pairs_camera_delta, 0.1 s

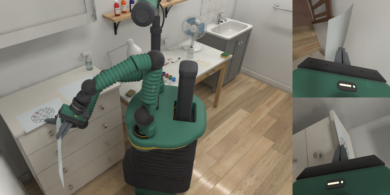R -623 150 1478, -93 -1 36, -17 -88 -45, 2. L -379 170 1027, -56 80 20, -74 -38 -56, 2. Base. Camera 1230, -1 -79 -61

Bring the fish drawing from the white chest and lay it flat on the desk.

R: position x=+0 y=+0 z=+0 rotation rx=+0.1 ry=+0.0 rz=+0.0 grip=+40 | L: position x=+0 y=+0 z=+0 rotation rx=+0.0 ry=+0.0 rz=-0.1 grip=-1 | base forward=+0 left=+0 turn_left=+0.0
